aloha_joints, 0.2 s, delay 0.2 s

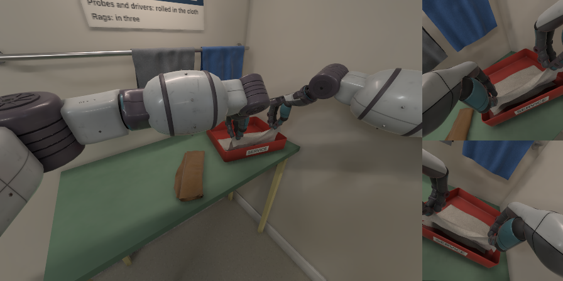R joints 117 79 -73 106 74 -59 29, 770 -471 121, 9 6 -99, 99 4 9, 0, tips 22 53 151, 30 67 153, 6 66 153. L joints 130 3 -89 92 50 -86 95, 761 -287 109, 10 -12 -99, -99 -4 -10, 0, tips 22 -49 151, 30 -68 153, 6 -68 153. Torso joints 269. Base. Head -17 33. Camera 266 -26 438, 80 -25 -54, -29 -96 0
[2.267, 0.046, -1.552, 1.600, 0.881, -1.499, 1.651, 0.00, 0.022, -0.049, 0.151, 0.030, -0.068, 0.153, 0.006, -0.068, 0.153, 2.051, 1.372, -1.272, 1.842, 1.295, -1.025, 0.500, 0.00, 0.022, 0.053, 0.151, 0.030, 0.067, 0.153, 0.006, 0.066, 0.153, 0.269, 0.000, 0.000, 0.000, -0.297, 0.576]

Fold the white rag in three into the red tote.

[2.248, 0.042, -1.542, 1.548, 0.909, -1.477, 1.608, 0.00, 0.023, -0.055, 0.149, 0.029, -0.064, 0.152, 0.006, -0.068, 0.152, 2.048, 1.328, -1.275, 1.787, 1.309, -1.060, 0.475, 0.00, 0.023, 0.058, 0.150, 0.030, 0.062, 0.151, 0.006, 0.064, 0.152, 0.269, 0.000, 0.000, 0.000, -0.297, 0.575]
